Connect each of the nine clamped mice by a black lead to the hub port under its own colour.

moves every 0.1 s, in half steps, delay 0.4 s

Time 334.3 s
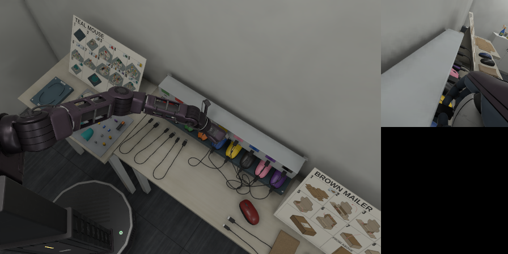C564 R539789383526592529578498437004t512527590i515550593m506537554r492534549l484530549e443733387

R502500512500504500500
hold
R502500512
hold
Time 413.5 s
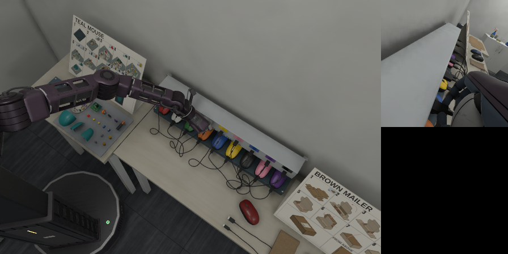C564 R522789391520596517575496434004t514527591i515551592m505537554r492533549l484530549e431726399

R497498503503500497500
R497500503507500495500
R497500503512498492500
R497500503514498491500
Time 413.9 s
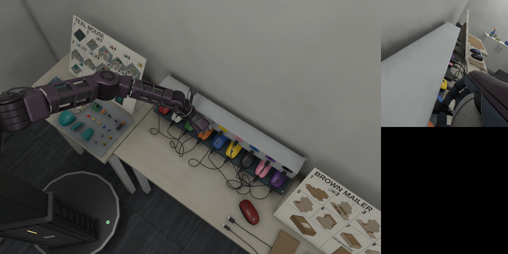C564 R522790391520596517575496434004t514527591i515551592m505537554r492533549l484530549e431726399

R496498501514500491500
R496498501512500492500
Re496506501
R499498503505500496500
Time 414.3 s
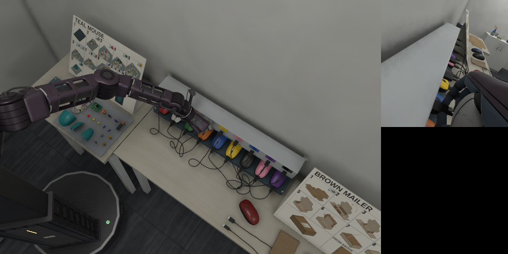C564 R522790391523595522575497434004t514527591i515551592m505537554r492533549l484530549e430726400

hold
hold
hold
hold
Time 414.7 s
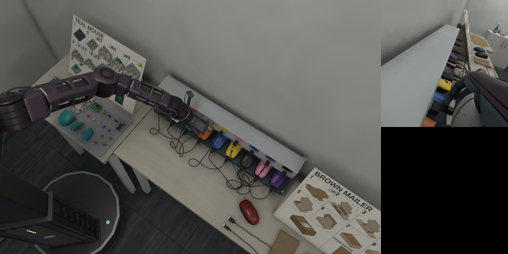C564 R522790392528592528575498434004t514526591i515550592m505537554r492533549l484530549e429725401

R500498506
R501498508
R501498510
R501500510
R502500512500502500500
hold
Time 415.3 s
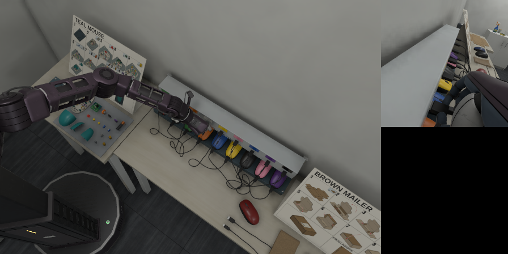C564 R522790392528592529575498433004t514527591i515551592m505537554r492533549l484530549e429726401

hold
hold
R497498503t504514492i503485491l500500501
R496498499500500500500t501505498i501495498l500500501
